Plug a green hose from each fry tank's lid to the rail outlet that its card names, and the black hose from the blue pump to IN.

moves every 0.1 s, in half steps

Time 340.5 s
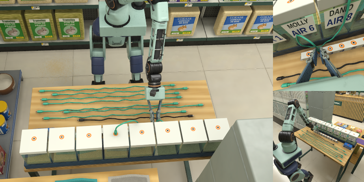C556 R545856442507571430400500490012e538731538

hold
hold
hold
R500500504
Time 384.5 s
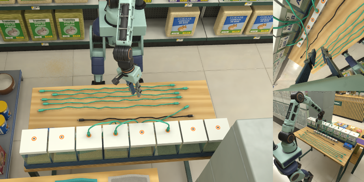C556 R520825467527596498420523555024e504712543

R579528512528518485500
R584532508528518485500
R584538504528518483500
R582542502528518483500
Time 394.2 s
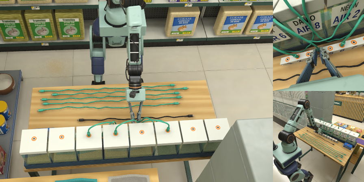C556 R520857440506571430400499491012e509728526

hold
hold
hold
R502494500500500498512
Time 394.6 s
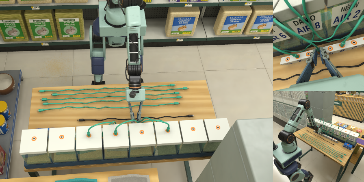C556 R520857440506571430400500491013e507728526

hold
R502498502
hold
R499496510
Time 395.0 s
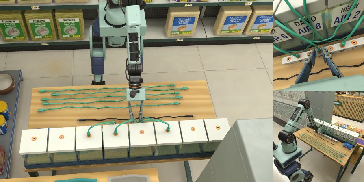C556 R521856440507571430400500490024e507727526

R496486526502502500500
R495470550502504498500
R493456574504504496500
R491446590507504495500
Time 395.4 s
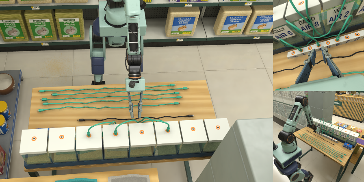C556 R519848453507572431400502493024e506719534

R491444594507506495500
R496452586511510493500
R505462573517516488500
R511476549524520482500
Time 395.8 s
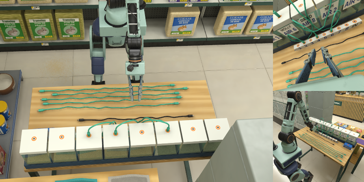C556 R519838470507578438401511502024e503707551

R520490526526522480500
R525502508526522480500
R528504505524522480500
R526504504524522480500
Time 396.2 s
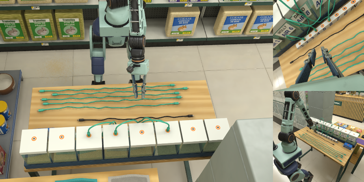C556 R524838472509586450404522520024e506705555

R526502504524522480500
R526502504524522480500
R526502504524522480500
R526502504524522480500
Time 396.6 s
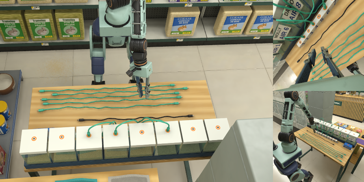C556 R530838474517593467415531542024e511707554

R526504504524522480500
R524504504524522480500
R524502504524522480500
R526502506524522480500
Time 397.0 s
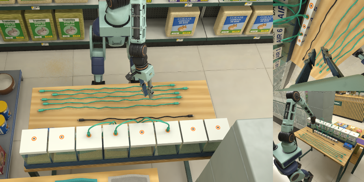C556 R535839474525594478427533559024e512709550

R527504507524522480500
R528506505524522480500
R526508504524522480500
R526510504524522478500
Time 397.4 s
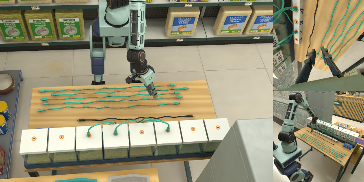C556 R541840476536593491443530576024e512713544

R528514505524522478500
R528518505524522480500
R530522505524522480500
R528524505522522480500
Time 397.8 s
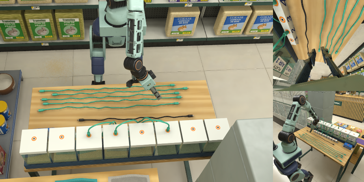C556 R548844477551586501463521591024e511718536

R527528507524522480500
R530528505524522480500
R530530505522522480500
R527530507522520482500
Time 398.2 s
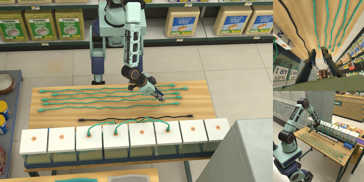C556 R554851478564577506481508598024e509726528

R522526504520518484500
R518518502513512487500
R510510503507508493500
R506504503502504496500
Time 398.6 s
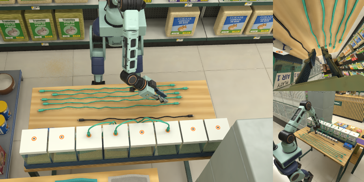C556 R558854479570571507489501599024e507731523

R502504500502502498500
hold
hold
hold
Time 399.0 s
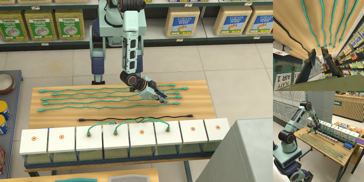C556 R558855478570571507490500599024e507732522

R514508503
R532518505
R548528505
R558532505
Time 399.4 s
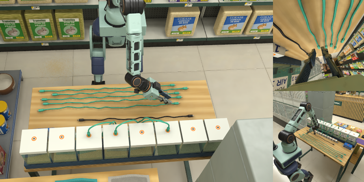C556 R565859479570571507490500599024e509735521

R554536505
R542534506500498500500
R522530502
R506524501
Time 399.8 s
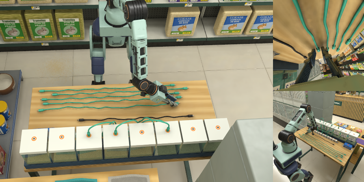C556 R573865480570571508488500599024e514741518

R500514500
hold
hold
R500506500500502502490
R500506500500502502490
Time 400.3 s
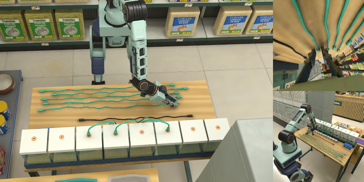C556 R573866480571570508489500599024e513741518

R500506500500500500490
R498506500500500500483
hold
hold
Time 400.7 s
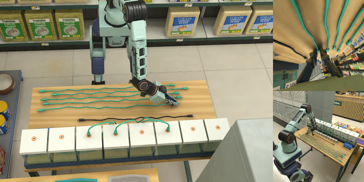C556 R573866480571570507489500599013e513741517

hold
hold
hold
hold
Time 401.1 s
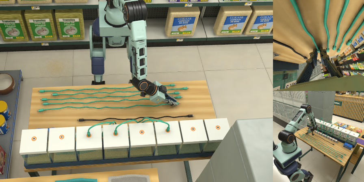C556 R573866480571570507489500599012e513741517

R498486500e509488511
R500462498
R504430498498496504500
R509414495493492507500
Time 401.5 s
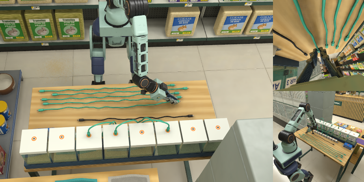C556 R573858480570571507488501599012e514735522

R515432491485486513500
R521458488478480516500
R526472484478478518500
R524474484476478520500
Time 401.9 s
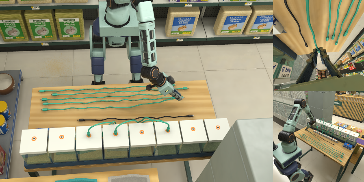C556 R576848478562578506477511597012e520727531

R525474486476480520500
R526474484476480518500
R524474484476478518500
R524474484476478520500
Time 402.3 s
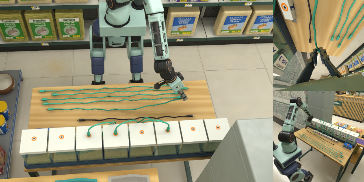C556 R582842474548588500457524587012e527724538

R524474484476480520500
R523474486476480518500
R523474486476478518500
R524472484476478520500
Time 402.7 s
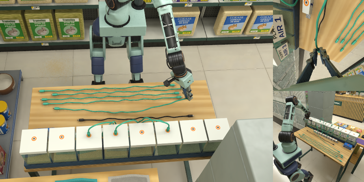C556 R587836471536593490440531574012e534722545

R526474484476480520500
R526474484474478520500
R523474486476478520500
R523474486476478520500
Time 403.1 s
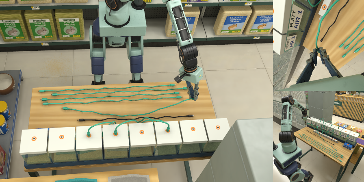C556 R592831468526594479426533559012e541722552

R524474484476480518500
R524474484476480518500
R524474484476478520500
R523474486476480520500
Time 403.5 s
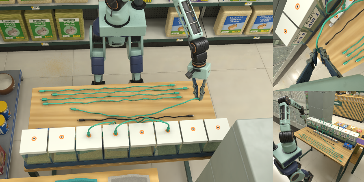C556 R597824464515592465413529538012e547724558

R525472486476478518500
R525474486476478518500
R524474484474480520500
R526472484474480520500
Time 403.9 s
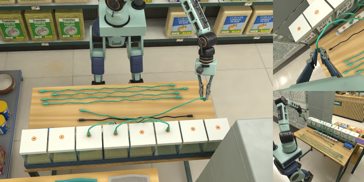C556 R603818461509586450404522519012e552726565

R525472486476478520500
R524474484476478518500
R526472478476478518500
R525474470476480518500
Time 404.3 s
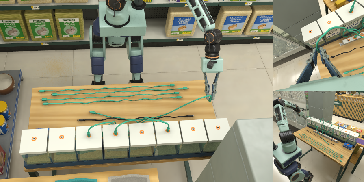C556 R608812457507577437400509500012e557728570

R524482440480484516500
R522490412487488511500
R516500395493494505500
R510504394
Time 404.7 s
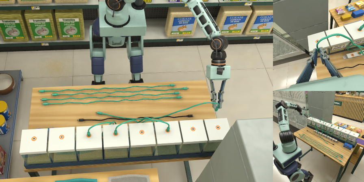C556 R613809440505571430400499491012e560739560

R509504410
R507504430
R504508458
R502512480
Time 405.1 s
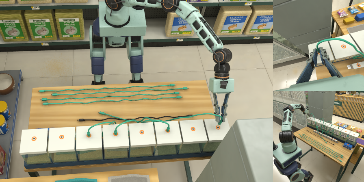C556 R614811425506571430400499491012e559750545

R500508496
R500504500
hold
hold
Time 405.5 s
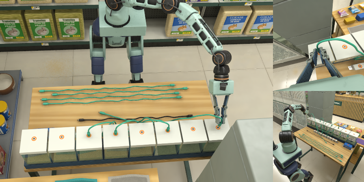C556 R614812424506571430400500491012e559751544

R500510500
R500518502
R500522502500498500500
R500518502
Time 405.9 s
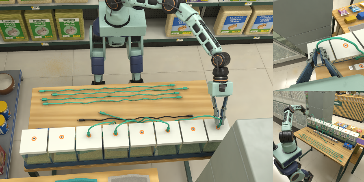C556 R614815425507571430400500490012e559752545

R500522500502500500500
R500534500506500501500
R500546502508500503500
R500560504510500503500
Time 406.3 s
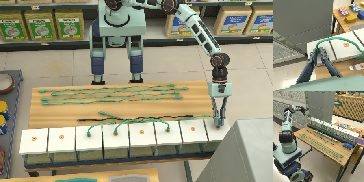C556 R614817425507571430401500490012e560753544

R498568504512502505500
R497568506516502505500
hold
R497564506
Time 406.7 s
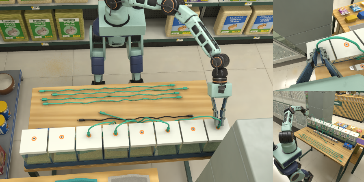C556 R614818425507571429401500490012e560755543

R498546504510500503500
R500524502508500501500
R500510502504502500500
R500500500500502500500
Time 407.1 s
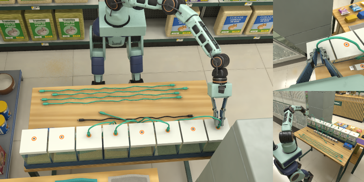C556 R614818425507571430400500490012e560753544

R500496500
hold
hold
R500496500500500500512
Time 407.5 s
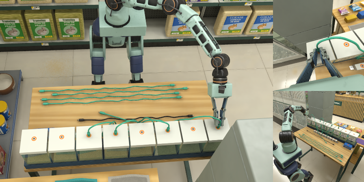C556 R614818425506571430400500491012e560753545

hold
hold
hold
R499502512
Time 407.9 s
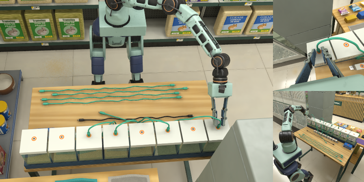C556 R614817425506571430400500491024e560753544

R497498530500498500500
R495490556502498502500
R492484582504498502500e507438573
R491482600506496505500
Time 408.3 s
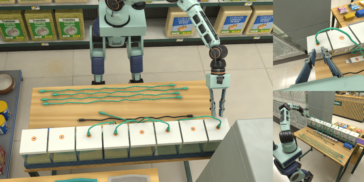C556 R613815439507572431401499489024e561743555

R490480608506496505500
R484482603505496507500
R478486604507496509500
R463492589513492513500
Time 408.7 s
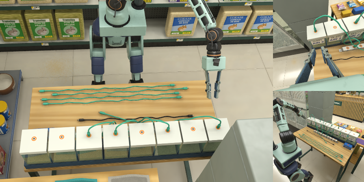C556 R609811461507575435401495484024e558729573

R442502561520486518500
R427514533526484521500
R424518513526482523500
R423518505526482523500
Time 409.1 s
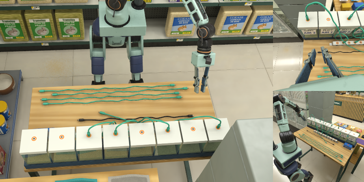C556 R594814468502586449406484470024e548719571

R421518503526482523500
R421518503526482523500
R423518503524482522500
R423520503524482520500
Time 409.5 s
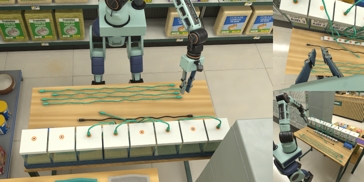C556 R579817469494593463413477456024e540716562

R423520503524482520500
R423518503524482522500
R421520505526480523500
R421520503526480523500e495514467
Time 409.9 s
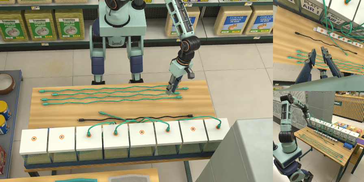C556 R560822470482597482427474437024e536718554

R422518501524482522500e499518470
R424520501524482522500e497520468
R420524498524482522500e497524464
R418528494524482522500
